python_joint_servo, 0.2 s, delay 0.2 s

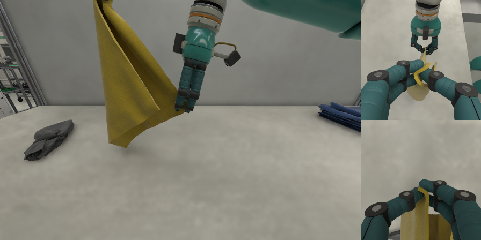R joints 79 32 -47 90 78 -97 -113, 483 -6 964, 0 23 -97, -100 0 0, 0, tips 0 -4 142, 12 6 144, -12 7 145. L joints 90 70 -51 92 -54 78 -133, 491 131 1163, 2 -67 -74, -100 -1 -2, 0, tips 0 6 143, 12 -4 144, -12 -8 145. Torso joints 474. Base. Head 0 25. Camera 200 0 1058, 91 0 -42, 0 -100 0
right.servo_j([1.375, 0.552, -0.817, 1.568, 1.360, -1.699, -1.969])
right.gripper.move(0.000)
right.move_thumb(0.000, -0.004, 0.142)
right.move_index(0.012, 0.006, 0.144)
right.move_middle(-0.012, 0.007, 0.145)
left.servo_j([1.570, 1.214, -0.889, 1.597, -0.945, 1.362, -2.330])
left.gripper.move(0.000)
left.move_thumb(0.000, 0.006, 0.143)
left.move_index(0.012, -0.004, 0.144)
left.move_middle(-0.012, -0.008, 0.145)
torso.move(0.474)
base.move(0.000, 0.000, 0.000)
head.move(0.001, 0.436)

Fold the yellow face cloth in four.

right.servo_j([1.375, 0.551, -0.819, 1.567, 1.359, -1.700, -1.969])
right.move_thumb(0.000, 0.018, 0.128)
right.move_index(0.012, -0.013, 0.134)
right.move_middle(-0.012, -0.013, 0.135)
left.servo_j([1.571, 1.214, -0.889, 1.595, -0.944, 1.364, -2.330])
left.move_thumb(0.000, -0.017, 0.127)
left.move_index(0.012, 0.012, 0.135)
left.move_middle(-0.012, 0.014, 0.134)
